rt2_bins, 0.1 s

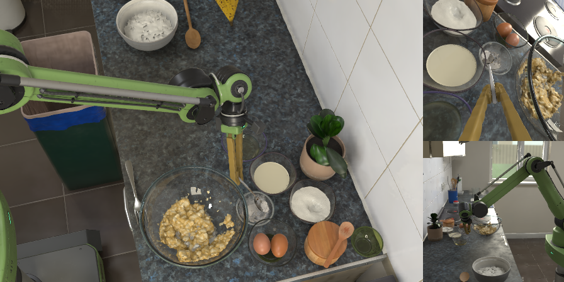R 779 -30 55, -7 -58 -81, -64 -59 48, 3. Camera 559 -555 1241, 13 47 -87, 97 -24 2

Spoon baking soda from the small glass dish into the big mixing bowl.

0 128 129 128 131 114 124 255
